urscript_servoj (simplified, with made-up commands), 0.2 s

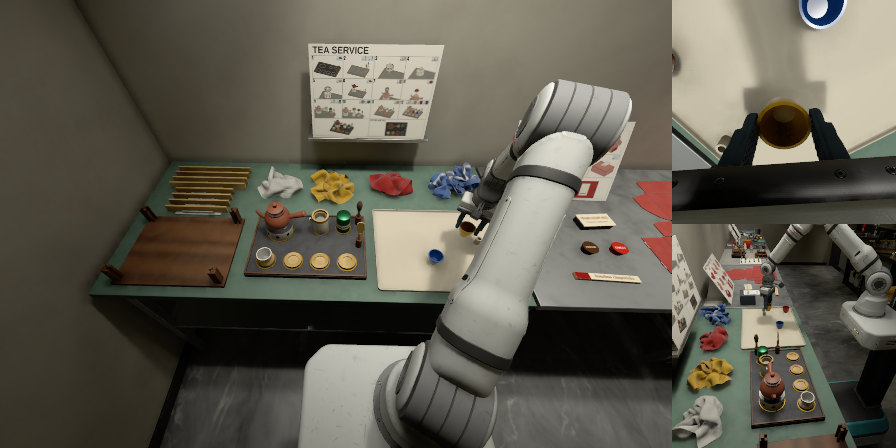R joints 28 45 98 0 37 3, 557 -262 111, 0 0 -100, 51 86 0, 48. Torso joints 581. Base. Camera 0 152 806, 63 1 -78, 2 -100 0
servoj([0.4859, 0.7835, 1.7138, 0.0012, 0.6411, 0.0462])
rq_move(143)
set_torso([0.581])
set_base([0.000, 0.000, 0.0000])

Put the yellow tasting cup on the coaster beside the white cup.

servoj([0.4145, 0.7203, 1.8523, 0.0074, 0.5707, 0.1121])
rq_move(161)
set_base([0.000, 0.000, -0.0001])
